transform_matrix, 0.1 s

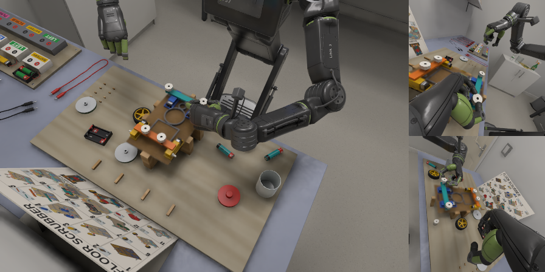R 451 -208 1046, 0 -1 -100, 71 70 -1, 23, tips 17 20 107, 16 73 107, 6 43 74, -10 40 66, -22 39 60. L 431 60 962, -75 -43 -50, -50 87 1, 10, tips 18 -29 107, 18 -63 108, 7 -45 63, -10 -43 56, -22 -42 51. Base. Camera 912 334 1639, -47 -26 -85, -51 86 2
right matrix: -0.705 0.709 -0.002 0.451 0.709 0.705 -0.007 -0.208 -0.004 -0.006 -1.000 1.046; gripper: 0.023; thumb: 0.017 0.020 0.107; index: 0.016 0.073 0.107; middle: 0.006 0.043 0.074; ring: -0.010 0.040 0.066; little: -0.022 0.039 0.060
left matrix: -0.434 -0.499 -0.750 0.431 -0.255 0.867 -0.428 0.060 0.864 0.006 -0.504 0.962; gripper: 0.010; thumb: 0.018 -0.029 0.107; index: 0.018 -0.063 0.108; middle: 0.007 -0.045 0.063; ring: -0.010 -0.043 0.056; little: -0.022 -0.042 0.051
base: 0.000 0.000 0.000

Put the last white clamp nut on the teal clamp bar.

right matrix: -0.705 0.709 -0.002 0.451 0.709 0.705 -0.008 -0.208 -0.004 -0.007 -1.000 1.045; little: -0.021 0.039 0.059
left matrix: -0.434 -0.498 -0.751 0.431 -0.256 0.867 -0.427 0.059 0.864 0.007 -0.504 0.963; gripper: 0.000; thumb: 0.018 -0.036 0.103; index: 0.020 -0.053 0.104; ring: -0.010 -0.044 0.055; little: -0.021 -0.042 0.051
